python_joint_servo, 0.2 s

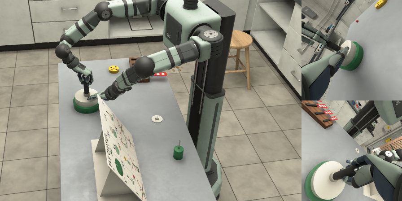R joints 94 9 4 46 -54 -77 -106, 500 -179 146, 0 1 -100, -85 53 1, 17, tips 11 22 104, 20 52 105, 5 50 105, -8 34 49. L joints 86 3 44 88 6 17 -73, 443 -82 49, 3 -4 -100, -48 87 -5, 25, tips 47 -87 62, 23 -120 81, 3 -129 85, -15 -122 82. Torso joints 810. Base. Camera 941 1390 1292, -36 -70 -61, -90 43 4
right.servo_j([1.635, 0.161, 0.073, 0.795, -0.942, -1.352, -1.843])
right.gripper.move(0.017)
right.move_thumb(0.011, 0.022, 0.104)
right.move_index(0.020, 0.052, 0.105)
right.move_middle(0.005, 0.050, 0.105)
right.move_ring(-0.008, 0.034, 0.049)
left.servo_j([1.498, 0.058, 0.764, 1.530, 0.100, 0.304, -1.273])
left.gripper.move(0.025)
left.move_thumb(0.047, -0.087, 0.062)
left.move_index(0.023, -0.120, 0.081)
left.move_middle(0.003, -0.129, 0.085)
left.move_ring(-0.015, -0.122, 0.082)
torso.move(0.810)
base.move(0.000, 0.000, 0.000)

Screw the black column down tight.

right.servo_j([1.762, 0.212, -0.025, 1.060, -0.889, -0.978, -1.621])
right.gripper.move(0.001)
right.move_thumb(0.016, 0.045, 0.097)
right.move_index(0.018, 0.038, 0.100)
right.move_middle(0.005, 0.039, 0.100)
right.move_ring(-0.008, 0.035, 0.048)
left.servo_j([1.496, 0.038, 0.764, 1.503, 0.151, 0.274, -1.248])
left.gripper.move(0.010)
left.move_middle(0.003, -0.111, 0.101)
left.move_ring(-0.015, -0.121, 0.082)
